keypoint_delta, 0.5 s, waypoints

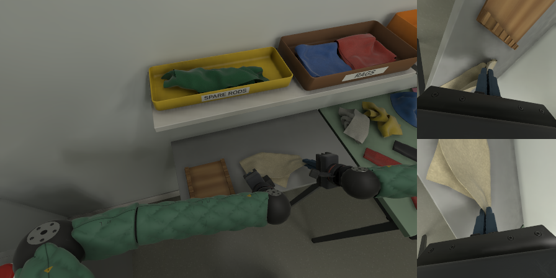R 356 690 314, -24 73 64, -11 -67 73, 2. L 139 689 260, -8 73 68, -54 -61 59, 2. Base. Camera 748, -2 85 52, 100 3 0

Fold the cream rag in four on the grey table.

R509539455496467534498469523 L513538456491469521486468531 B500500500
